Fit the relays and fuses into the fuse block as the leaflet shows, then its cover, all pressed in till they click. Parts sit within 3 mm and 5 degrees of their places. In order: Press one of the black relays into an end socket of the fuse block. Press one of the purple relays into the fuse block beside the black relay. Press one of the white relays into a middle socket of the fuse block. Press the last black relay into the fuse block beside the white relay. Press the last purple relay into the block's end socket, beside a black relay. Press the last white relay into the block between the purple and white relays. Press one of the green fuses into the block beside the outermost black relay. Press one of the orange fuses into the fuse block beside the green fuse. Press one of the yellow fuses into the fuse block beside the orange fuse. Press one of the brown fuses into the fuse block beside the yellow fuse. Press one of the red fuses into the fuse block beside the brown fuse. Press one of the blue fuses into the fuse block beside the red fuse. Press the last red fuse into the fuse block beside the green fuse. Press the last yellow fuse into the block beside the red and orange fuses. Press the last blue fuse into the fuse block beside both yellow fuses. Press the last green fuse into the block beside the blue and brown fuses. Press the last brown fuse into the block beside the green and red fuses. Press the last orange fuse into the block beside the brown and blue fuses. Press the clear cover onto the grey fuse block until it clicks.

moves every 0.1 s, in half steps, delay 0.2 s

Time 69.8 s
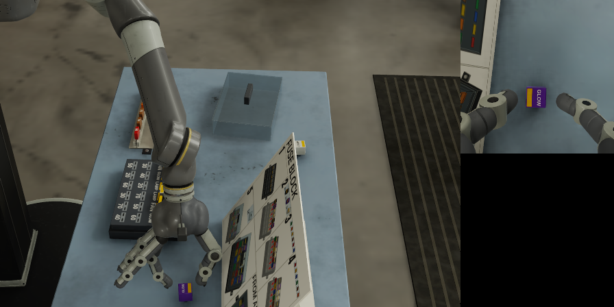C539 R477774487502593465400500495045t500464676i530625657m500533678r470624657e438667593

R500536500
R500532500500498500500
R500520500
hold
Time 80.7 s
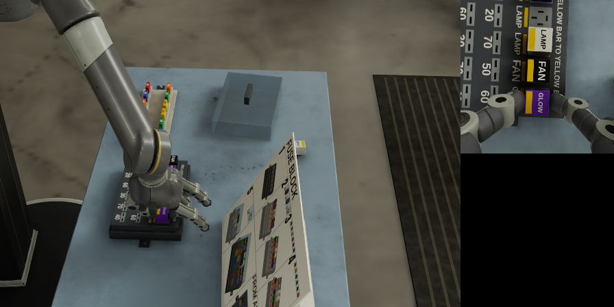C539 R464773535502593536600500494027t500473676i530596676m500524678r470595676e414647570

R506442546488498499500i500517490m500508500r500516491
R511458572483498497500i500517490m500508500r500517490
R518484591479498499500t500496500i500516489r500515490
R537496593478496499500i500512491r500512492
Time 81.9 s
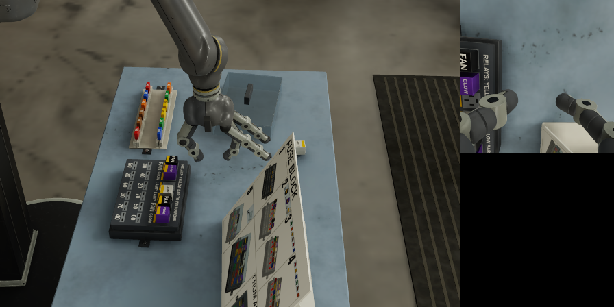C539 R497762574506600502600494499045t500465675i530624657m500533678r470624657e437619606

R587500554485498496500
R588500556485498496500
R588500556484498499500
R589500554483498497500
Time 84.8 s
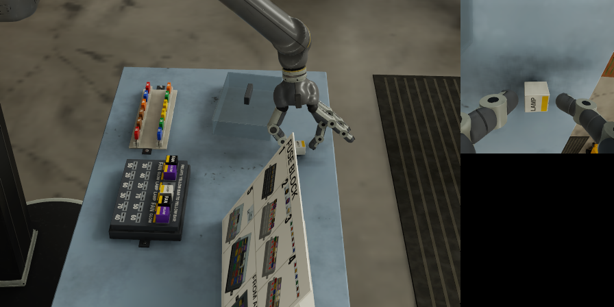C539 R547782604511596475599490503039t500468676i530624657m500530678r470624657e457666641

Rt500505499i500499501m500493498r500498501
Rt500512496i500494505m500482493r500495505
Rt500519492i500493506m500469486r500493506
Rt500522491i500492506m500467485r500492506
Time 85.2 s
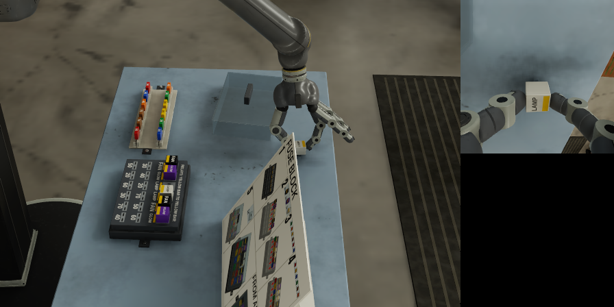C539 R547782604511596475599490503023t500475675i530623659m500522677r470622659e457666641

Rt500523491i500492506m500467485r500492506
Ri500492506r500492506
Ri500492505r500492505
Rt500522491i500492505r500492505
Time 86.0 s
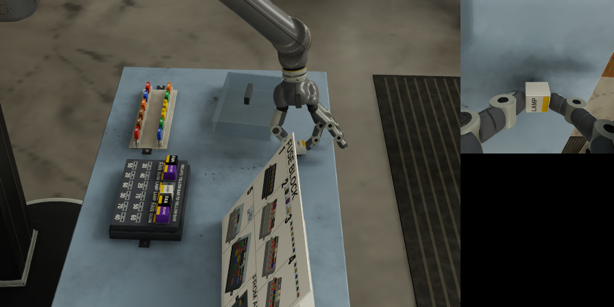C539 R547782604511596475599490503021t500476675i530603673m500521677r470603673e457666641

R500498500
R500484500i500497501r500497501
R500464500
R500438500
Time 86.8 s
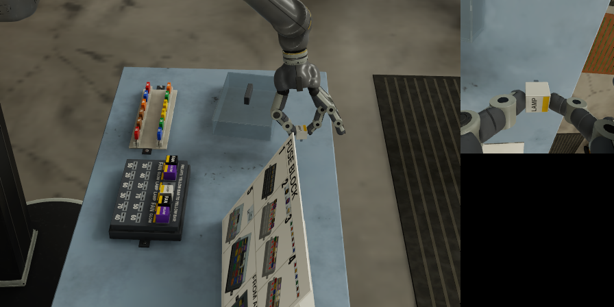C539 R547765603511596474599489501021t500476675i530595676m500521677r470595676e457649643

R471470485501534502500
R470490483499536503500
R470498483499536503500
R471498485500536500500
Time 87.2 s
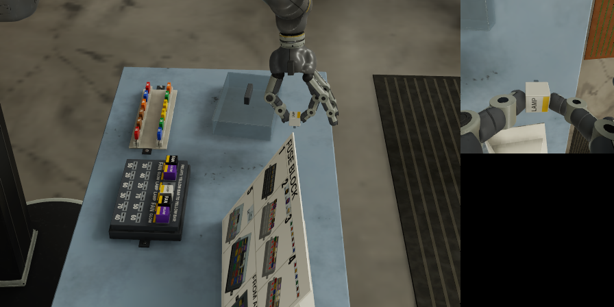C539 R541757600504596473597489478021t500476675i530595676m500521677r470595676e456641645

R468498484500536500500
R468500484500536500500
R470500483498536501500
R469500486501536502500
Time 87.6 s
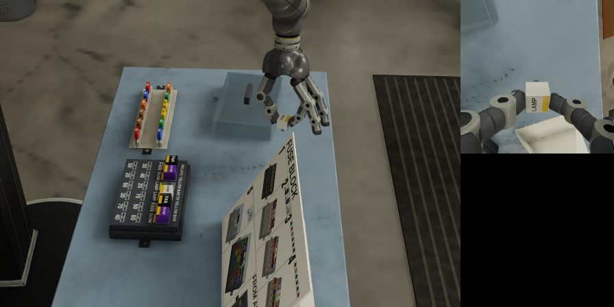C539 R534756596497596473587489452021t500476675i530595676m500521677r470595676e456641645

R468500484501536502500
R469500481500536500500
R468500484500536500500
R468500484499536503500
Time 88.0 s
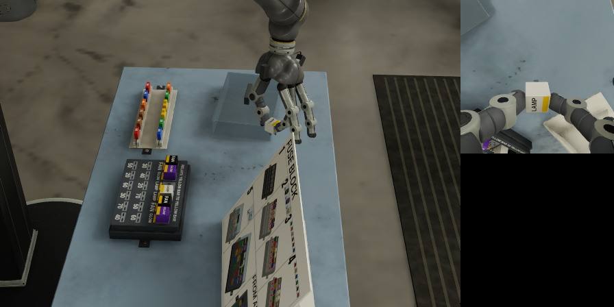C539 R527757593489596475570489429021t500476675i530595676m500521677r470595676e455641644

R470500483501536502500
R470500483500536500500
R467498482500534500500
R468498484500536500500
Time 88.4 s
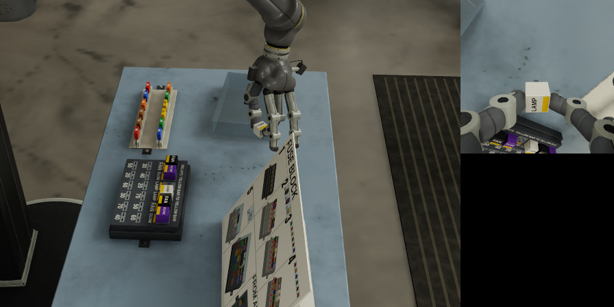C539 R520757589482596479547489412021t500476675i530595676m500521677r470595676e455641643

R470500483500536500500
R469500481501536502500
R470500483501536502500
R468500484500536500500
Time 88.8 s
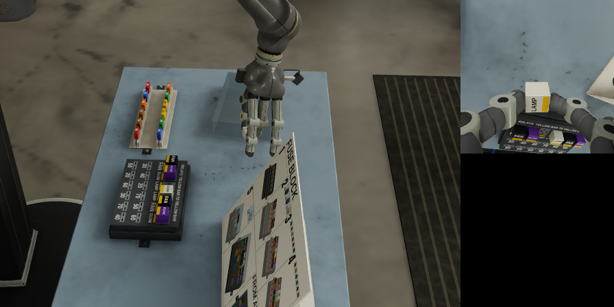C539 R512756586477596485521490403021t500476675i530595676m500521677r470595676e455640640

R467500482500536500500
R467498482500534500500e499498494
R470500483500536500500
R468500484501536502500
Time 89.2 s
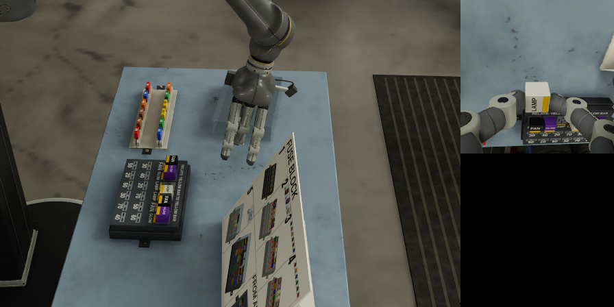C539 R505756582474596492493490401021t500476675i530595676m500521677r470595676e455640638

R467500482501536502500
R469498481500536500500
R467498482500536500500
R467500482500534500500
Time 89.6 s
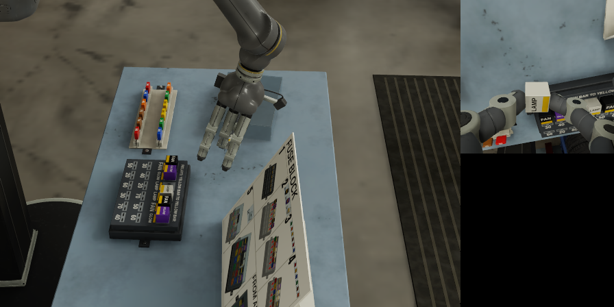C539 R498756578472596500465490407021t500476675i530595676m500521677r470595676e454639634

R467500482500536500500
R467500482500536500500
R467500482500536500500
R468500484500536500500
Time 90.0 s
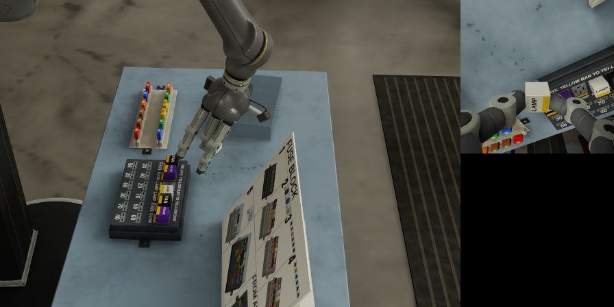C539 R491756574473596507441490420021t500476675i530595676m500521677r470595676e453637631

R468498484500536500500
R467498482500536500500
R466500483501534502500
R466500483501534502500
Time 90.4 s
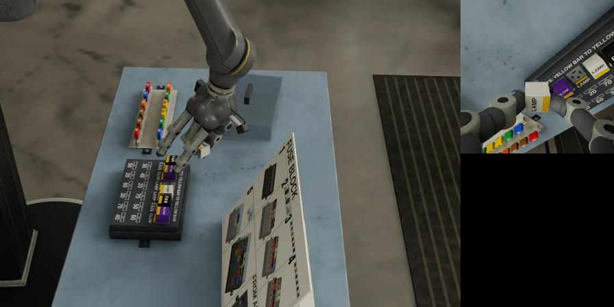C539 R484756571476596514421490440021t500476675i530595676m500521677r470595676e452635628

R467500482500536500500
R467500482500536500500
R468500484500536500500
R468498484500536500500
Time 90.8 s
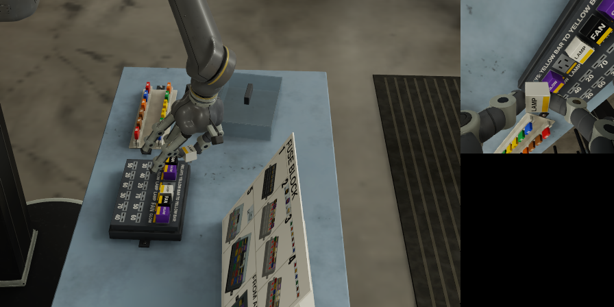C539 R477757567481596521407489464021t500476675i530595676m500521677r470595676e450634624

R466500483500536500500
R466504483500536500500
R468514484500534500500
R476532487500526500500
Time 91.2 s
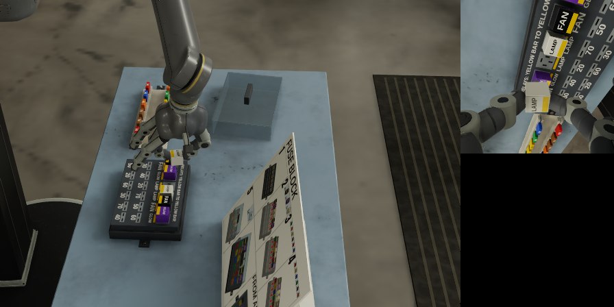C539 R469757563488596525401489492021t500476675i530595676m500521677r470595676e449632621

R483550492500516500500
R492552497500508500500
R497544499
R500526500
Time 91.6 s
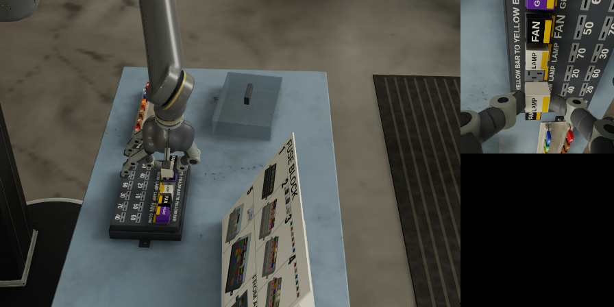C539 R466766562491596527401489506021t500476675i530595676m500521677r470595676e449638617

hold
hold
hold
hold
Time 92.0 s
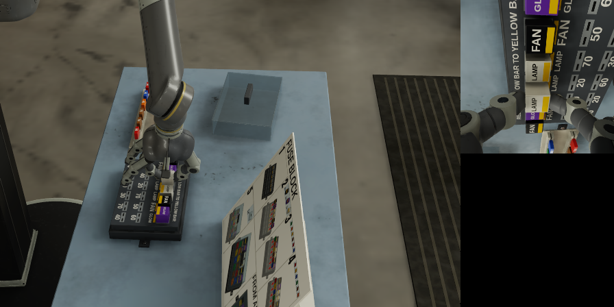C539 R466770561491596527401490506021t500476675i530595676m500521677r470595676e449641616

R500504504
R501506506
R501508506
R501508502
R500510500
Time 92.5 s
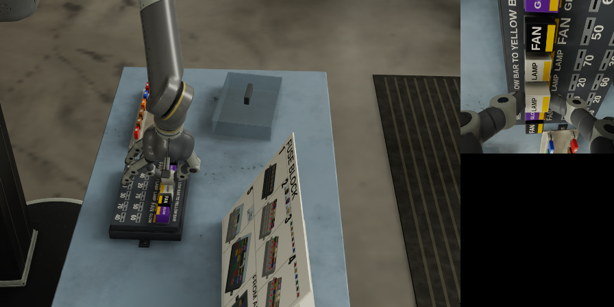C539 R466771562491596527401489506021t500476675i530595676m500521677r470595676e450641617

R500508500
R500506500
hold
hold
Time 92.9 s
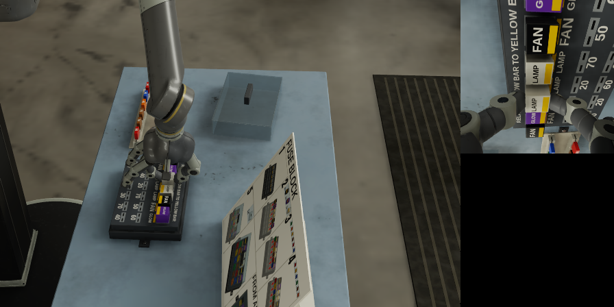C539 R466772562491596527401490506021t500476675i530595676m500521677r470595676e450642616

R499508503
R499514503
R499518503
R499520503
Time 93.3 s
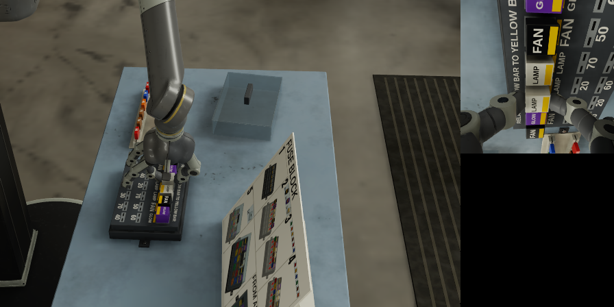C539 R466773562492596527401490506021t500477675i530595676m500521677r470595676e450643616

R499524503
R497524503
R498520505
R497518503
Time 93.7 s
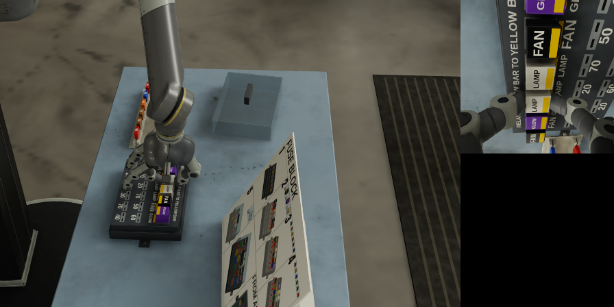C539 R466774562492596527401490506021t500477674i530595676m500522677r470595676e450644616

R499512503
R499504503
R499498503
R500496500
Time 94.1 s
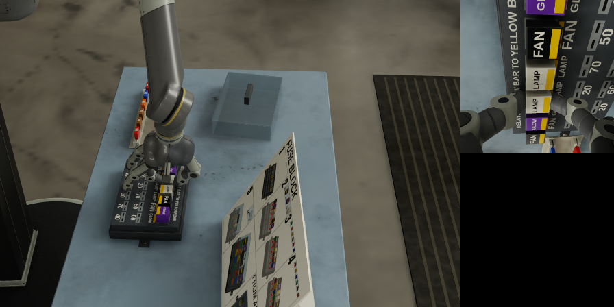C539 R466774562492596527401490506021t500477674i530595676m500522677r470595676e450644616

R500496500
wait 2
R499504503
R499510503
R499512503
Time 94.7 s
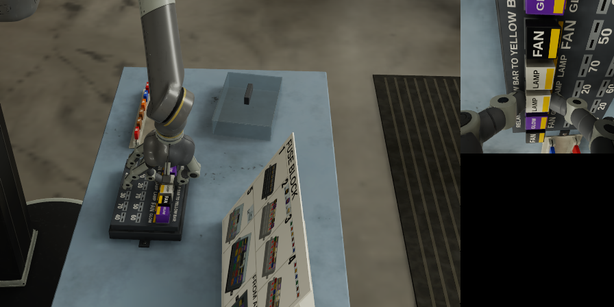C539 R466774562492596527401490506021t500477675i530595676m500522677r470595676e450644616

R499514503
hold
Rt500516494m500474489
R499506503t500505498m500491497
R499500503t500499500m500501500
Rt500498500m500502500
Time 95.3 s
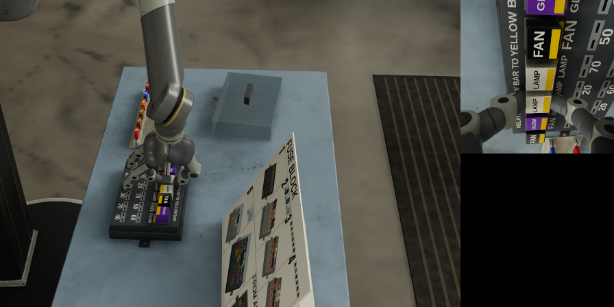C539 R466774562492596527401490506022t500477675i530595676m500522677r470595676e450644616

R498498501t500497500m500502500
R498484501t500496500m500503500
R499466503t500498501i500530481m500497501r500530481
R499450521497500499500t500498501
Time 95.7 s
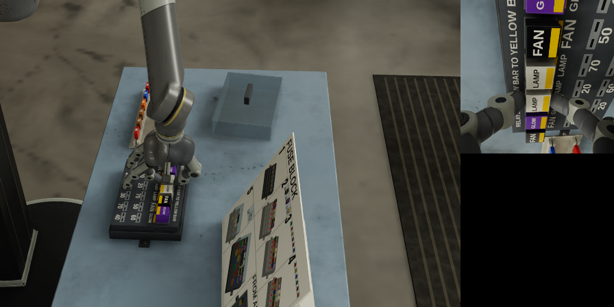C539 R466773562491596527401490506029t500473675i530595676m500525677r470595676e450642616

R495444542495500498500t500498501
R491460570492500497500t500505499i500506495m500493498r500506495
R487484590490500498500t500515496i500498502m500480492r500498501e506450594
R486498599488498499500t500504500i500501499m500500501r500501499
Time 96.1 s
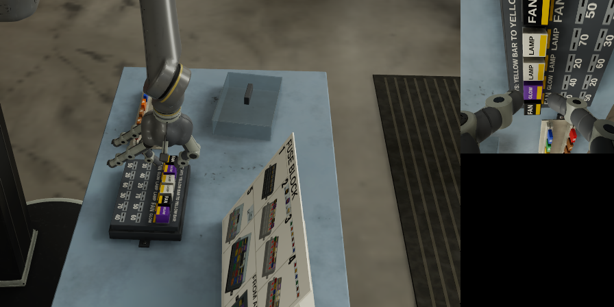C539 R464763572494597523401492506025t500472676i530624658m500521678r470623658e450629627

R487500601488498499500t500502500i500500499m500498500r500501499
R486498599488500499500t500497502i500502498m500510504r500503497
R485500600489500496500
R485500600489500496500r500501499
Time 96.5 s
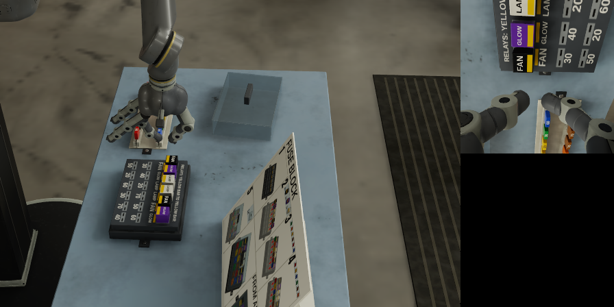C539 R461762593495599514400495506014t500478675i530623658m500515677r470624658e450621649

R486500599488500499500
R487502601488500499500
R487506596489500496500
R488522574492498497500
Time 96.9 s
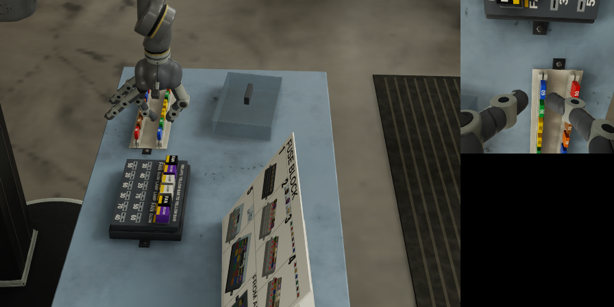C539 R459762616498600505400498507020t500477676i530625657m500520678r470625657e444614669

R492538550495498498500
R497544526
R500538509
R501522502500500500500
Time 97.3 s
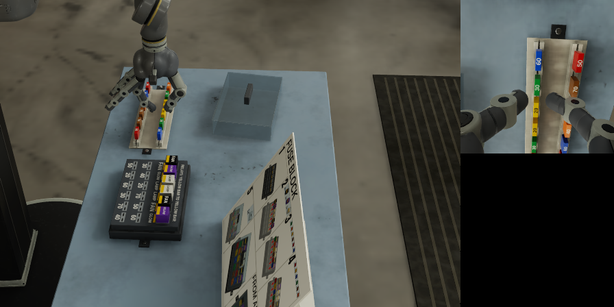C539 R457770628500600500400500506020t500477676i530625657m500520678r470625657e443617679

hold
hold
hold
R499514498
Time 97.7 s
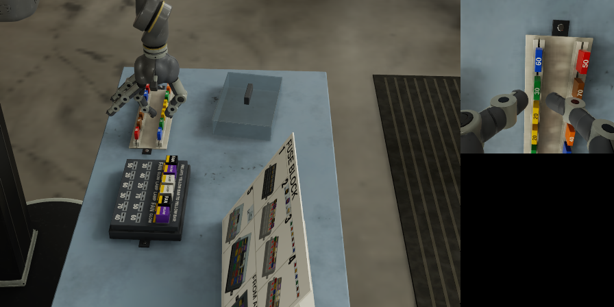C539 R457772628500600500400500506020t500477676i530625657m500520678r470625657e444619679

R500530500
R500536500
R502532499
R500520500
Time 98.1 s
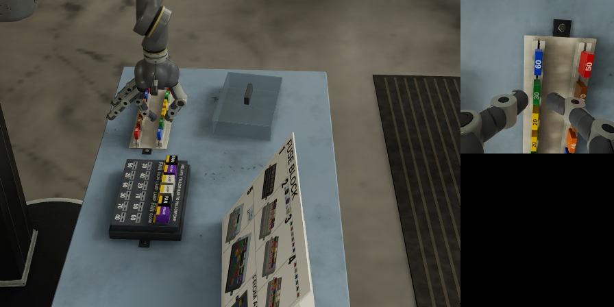C539 R457778628500600500400500506020t500477676i530625657m500520678r470625657e446624678

R500506500
hold
hold
Rt500504500m500495500
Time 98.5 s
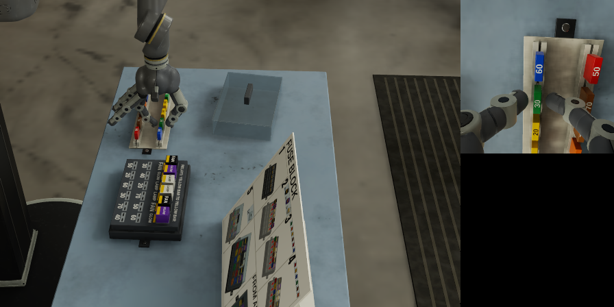C539 R457780628500600500400500506020t500477676i530625657m500520678r470625657e447626678

Rt500505500
Rm500494500
Rt500505500m500494500
Rt500505500m500494500
Rm500494499
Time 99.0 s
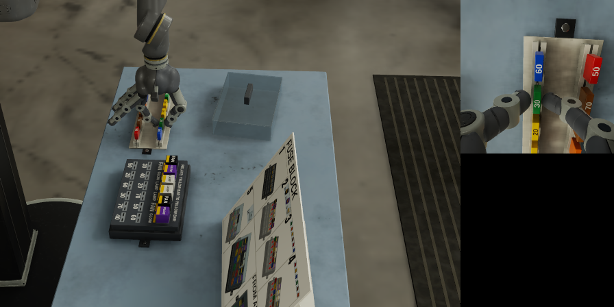C539 R457780628500600500400500506010t500481676i530625657m500515678r470625657e447626678

Rt500503499i500499501m500493497
Rt500511495i500494505m500480490r500494505
Rt500520490i500493506m500469482r500493506
Rt500522489i500492506m500466480r500492506
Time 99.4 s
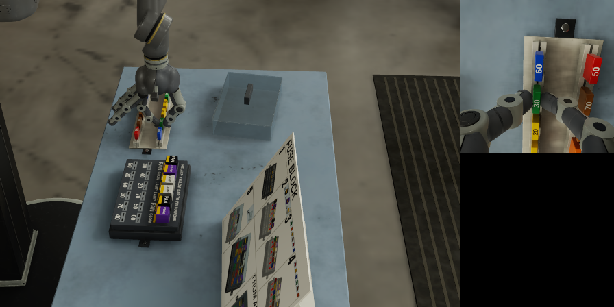C539 R457780628500600500400500506005t500484676i530624657m500512678r470625657e447626678

Ri500492506r500492506
Ri500492506r500492506
Ri500492505r500492505
Ri500492505r500492505
